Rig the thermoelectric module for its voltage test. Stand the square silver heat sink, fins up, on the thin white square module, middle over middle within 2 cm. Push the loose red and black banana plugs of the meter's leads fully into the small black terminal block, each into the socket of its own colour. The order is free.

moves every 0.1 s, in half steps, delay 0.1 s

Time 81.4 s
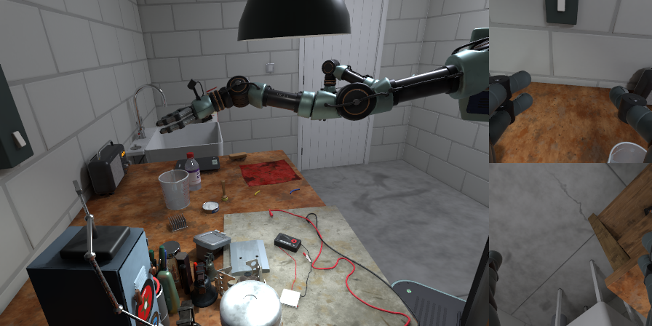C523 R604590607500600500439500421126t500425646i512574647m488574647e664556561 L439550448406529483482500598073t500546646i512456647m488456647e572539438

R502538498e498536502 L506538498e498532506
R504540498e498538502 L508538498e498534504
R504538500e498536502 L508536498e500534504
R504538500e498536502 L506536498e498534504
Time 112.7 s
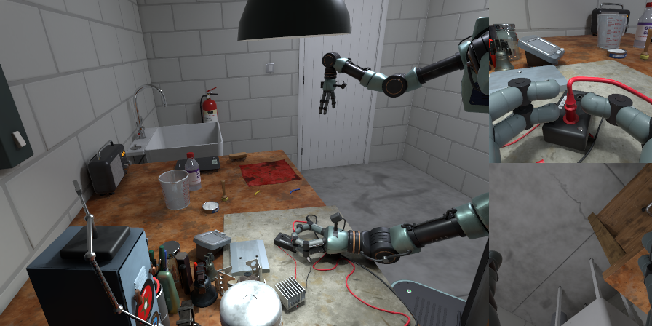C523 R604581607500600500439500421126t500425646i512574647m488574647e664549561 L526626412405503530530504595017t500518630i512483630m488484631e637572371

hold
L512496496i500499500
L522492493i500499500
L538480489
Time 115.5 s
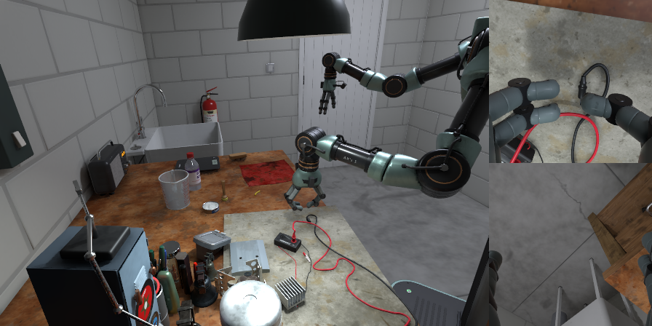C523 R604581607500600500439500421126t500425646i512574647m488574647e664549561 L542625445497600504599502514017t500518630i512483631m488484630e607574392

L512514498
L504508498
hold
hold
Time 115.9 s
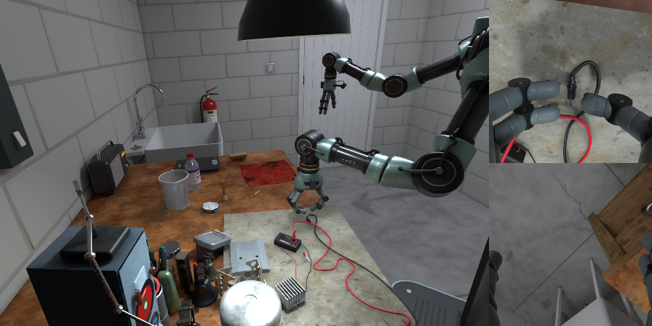C523 R604581607500600500439500421126t500425646i512574647m488574647e664549561 L544628444500600500599500513017t500518630i512483631m488484630e608577397

hold
L504512500
L504524498502498500500
L504532498
L502530500
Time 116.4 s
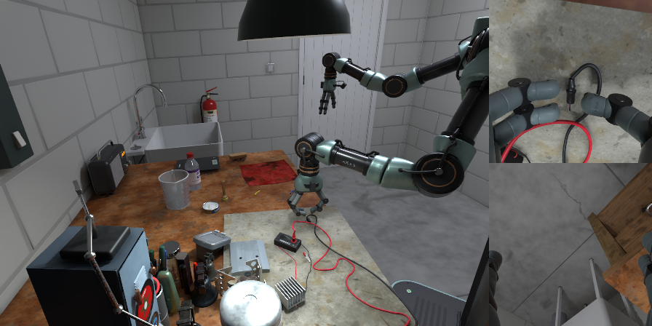C523 R604581607500600500439500421126t500425646i512574647m488574647e664549561 L544631444500600500599500513017t500518630i512483631m488484630e609578398

L502524500
L502514500
L502506500
hold
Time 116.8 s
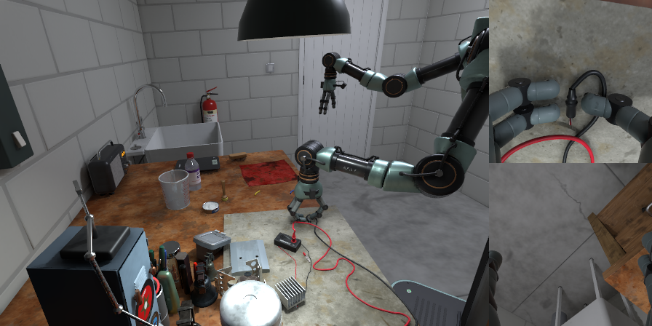C523 R604581607500600500439500421126t500425646i512574647m488574647e664549561 L544636444500600501599500513017t500518630i512483631m488484630e610579399

hold
hold
hold
hold
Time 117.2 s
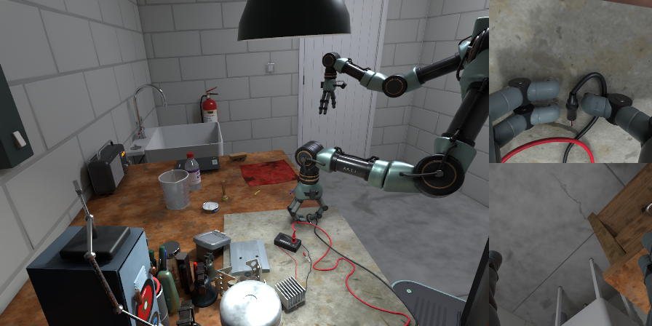C523 R604581607500600500439500421126t500425646i512574647m488574647e664549561 L544637444500600501599500513017t500518629i512483631m488484630e610579399

L500498500
hold
hold
hold
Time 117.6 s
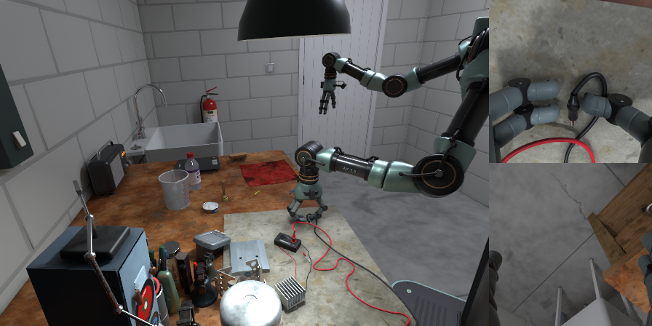C523 R604581607500600500439500421126t500425646i512574647m488574647e664549561 L544637445500600501599500513017t500518629i512483631m488484630e610579400

Lt500495500i500505500m500505500
hold
Lt500495500i500505500m500505500
Lt500496500i500505500m500505500
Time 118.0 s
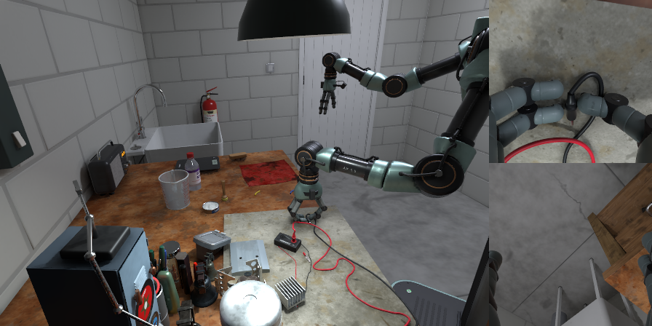C523 R604581607500600500439500421126t500425646i512574647m488574647e664549561 L544637445500600501599500513010t500514630i512487631m488488631e610579400

Li500505500m500505500
Lt500501500i500501500m500501500
L502500498t500497497i500503498m500503498
Lt500494496i500505497m500505497
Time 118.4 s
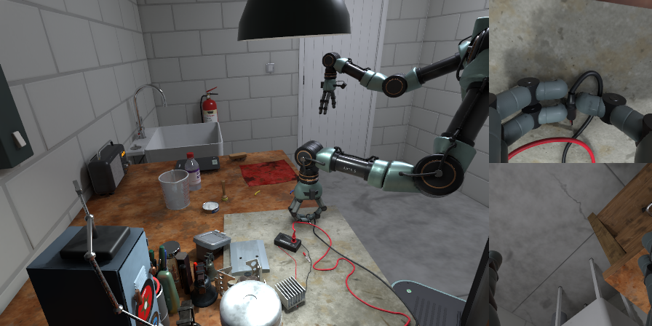C523 R604581607500600500439500421126t500425646i512574647m488574647e664549561 L544637445500600501599500513007t500513630i512489631m488490631e610579400

Lt500492496i500506497m500506497
hold
hold
L502500500
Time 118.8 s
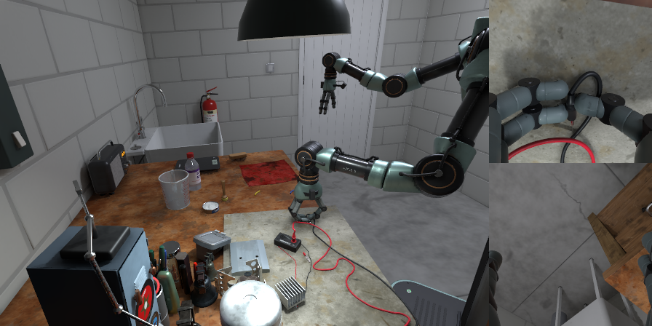C523 R604581607500600500439500421126t500425646i512574647m488574647e664549561 L544637444500600501599500513004t500512629i512490630m488491630e610579400

hold
hold
hold
hold
L502492500t500490494i500509495m500508496
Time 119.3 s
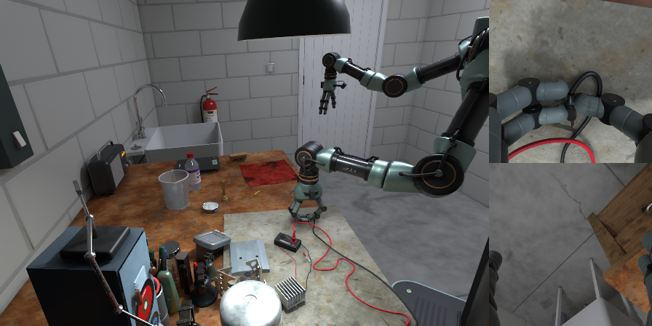C523 R604581607500600500439500421126t500425646i512574647m488574647e664549561 L544637444500600501599500513004t500512629i512490631m488491630e610579400

L502480500t500486490i500513492m500512493
L500460500502500502500t500485490
L496442504508498504500m500512493
L486424514522496513500
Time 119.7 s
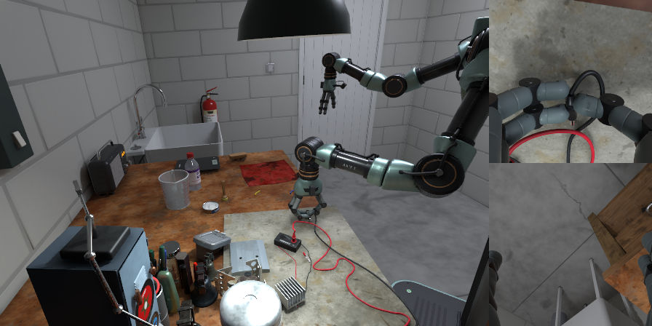C523 R604581607500600500439500421126t500425646i512574647m488574647e664549561 L543632445499600502599500514003t500511628i512491630m488492630e610578398

L475416523537492519500
L479416529545488522500
L489424532549486520500
L497448532549486518500
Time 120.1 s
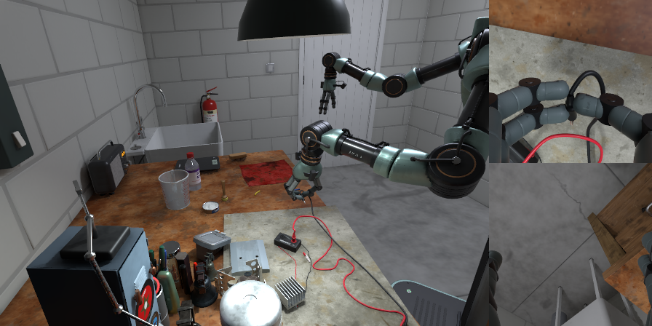C523 R604581607500600500439500421126t500425646i512574647m488574647e664549561 L539615450485596526597509521002t500511629i512491630m488492630e606568384

L501468530549486518500
L499486524549484518500
L495496516549484518500
L490502504551482518500
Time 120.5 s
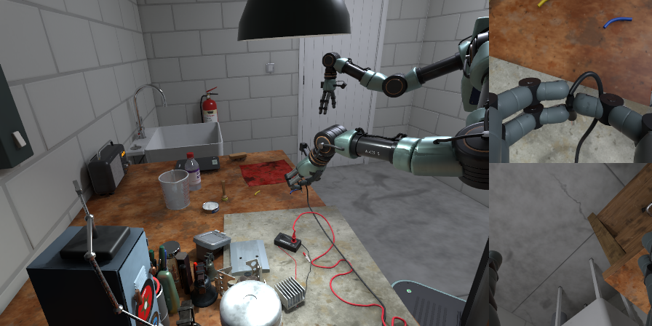C523 R604581607500600500439500421126t500425646i512574647m488574647e664549561 L538610457470579554593511535002t500511629i512491630m488492630e607553367

L484504487547480518500
L475504467543474521500
L470500453539470523500
L464500437535464523500
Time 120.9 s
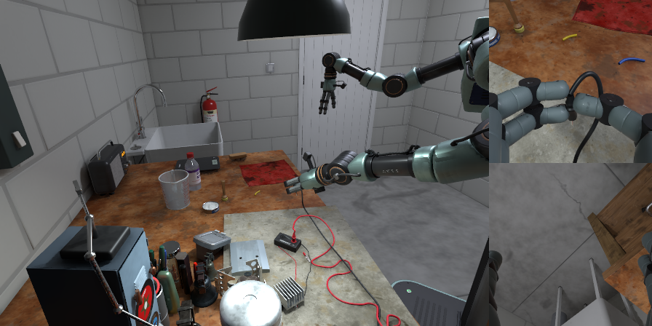C523 R604581607500600500439500421126t500425646i512574647m488574647e664549561 L533610453451554569585509553002t500511629i512491630m488492630e611547361

L462498427531460523500
L463498419527458523500
L465498413521456523500
L471498411521454521500
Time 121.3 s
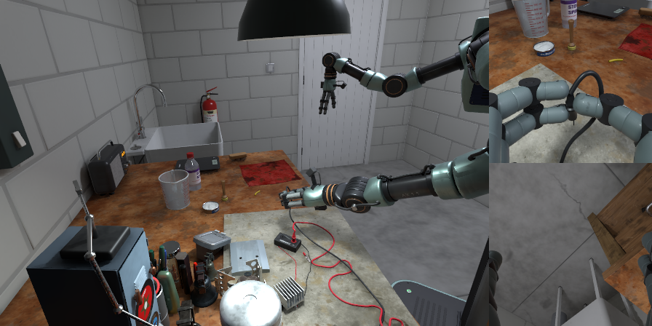C523 R604581607500600500439500421126t500425646i512574647m488574647e664549561 L524610438426530561565508575002t500511629i512491630m488492630e618549359

L479502415519454519500
L487516424518458515500
L492532440514466510500
L497546464508480506500
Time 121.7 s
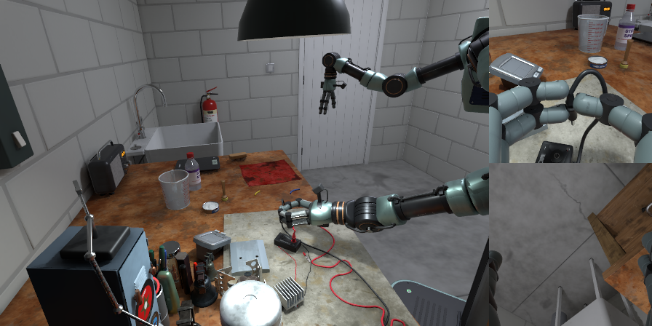C523 R604581607500600500439500421126t500425646i512574647m488574647e664549561 L519612420409514538539503592002t500511629i512491630m488492630e625556360

L500548488
L504536500
L504518502
hold
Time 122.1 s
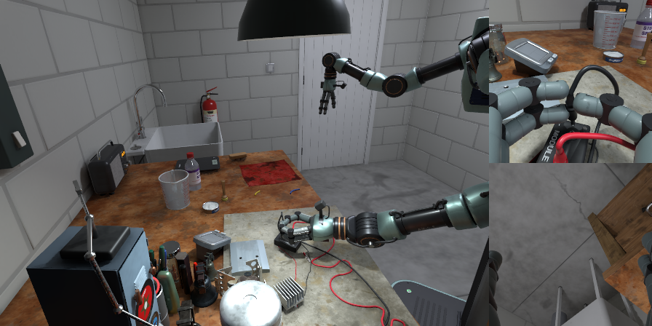C523 R604581607500600500439500421126t500425646i512574647m488574647e664549561 L518621417406512533533501594002t500511629i512491630m488492630e631567367

hold
hold
hold
hold
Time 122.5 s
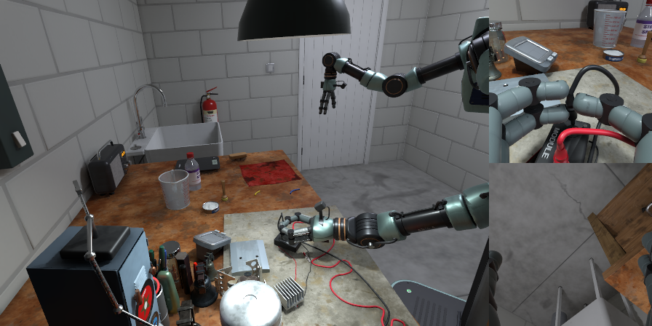C523 R604581607500600500439500421126t500425646i512574647m488574647e664549561 L518621417406512533533501594002t500511629i512491630m488492630e631568368

L500500502492500498500
L500502504486500496500
L500502506484500493500
L500502504486500494500
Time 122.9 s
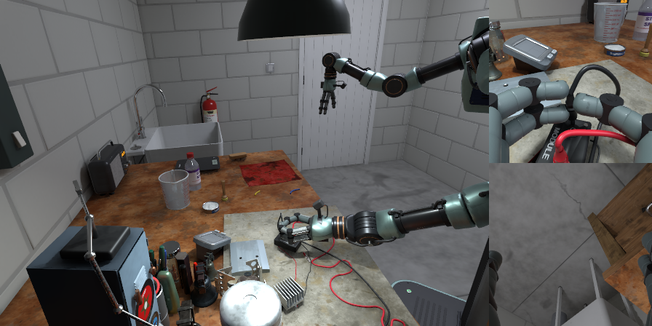C523 R604581607500600500439500421126t500425646i512574647m488574647e664549561 L518622418407516532534506594002t500511629i512491630m488492630e631567368

L502500504490500496500
hold
hold
hold
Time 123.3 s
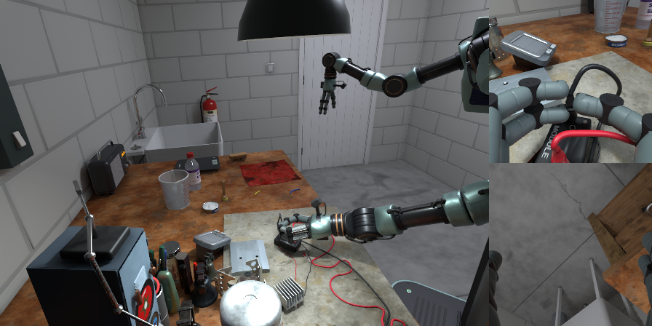C523 R604581607500600500439500421126t500425646i512574647m488574647e664549561 L518623418407520531534511594002t500511629i512491630m488492630e630566367

hold
L502500498
L502502498
L502504500
L502506500
L504508500
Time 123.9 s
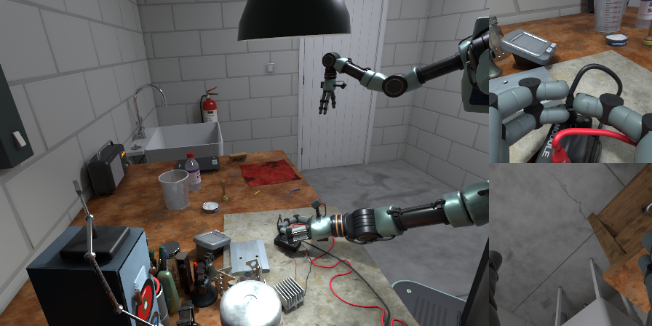C523 R604581607500600500439500421126t500425646i512574647m488574647e664549561 L518623418407520531534511593002t500511629i512491630m488492630e630567367

L504508500
hold
hold
hold
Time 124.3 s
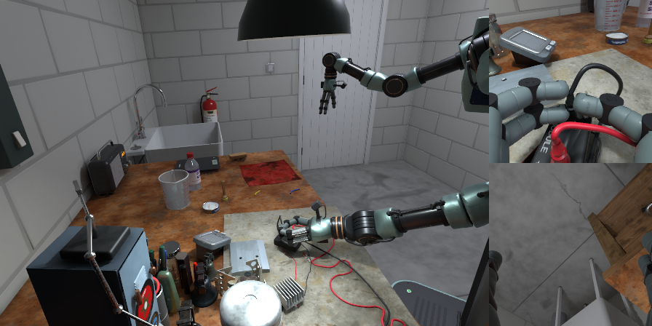C523 R604581607500600500439500421126t500425646i512574647m488574647e664549561 L518625418407520531534511594002t500511629i512491630m488492630e630568369

L502508500
L502514500
L502518498
L504518498
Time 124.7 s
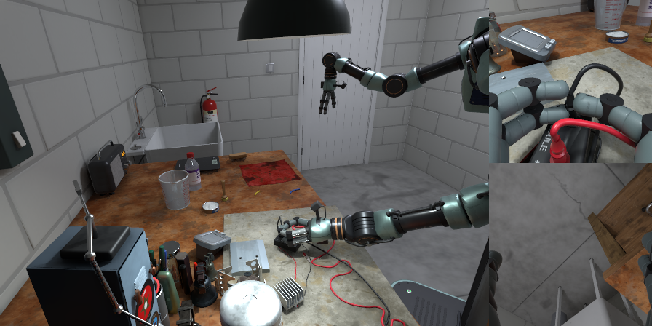C523 R604581607500600500439500421126t500425646i512574647m488574647e664549561 L518626418407520531534511593003t500511629i512490630m488492630e631569370

L504522498
L502524498
L500518498
L502514496
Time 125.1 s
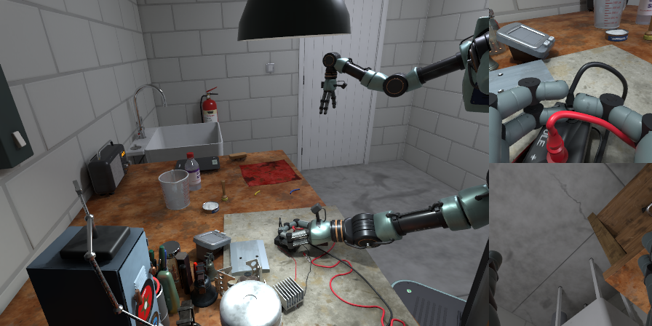C523 R605581607500600500439500421126t500425646i512574647m488574647e664549562 L518627419407519531534511593003t500511628i512490630m488492629e631571371

L502504496
L502496496
L502496496
hold
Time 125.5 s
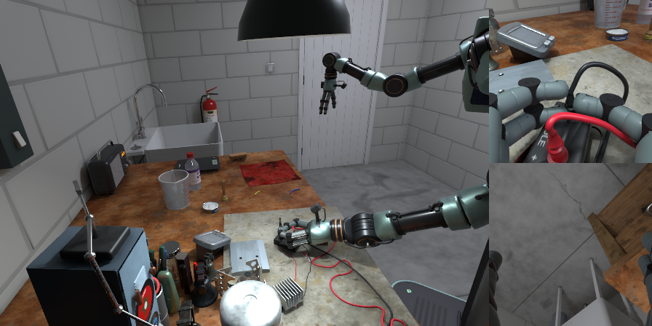C523 R604581607500600500439500421126t500425646i512574647m488574647e664549562 L518627418407520531534511593002t500511628i512490630m488492629e631570371

hold
hold
L504498500
hold
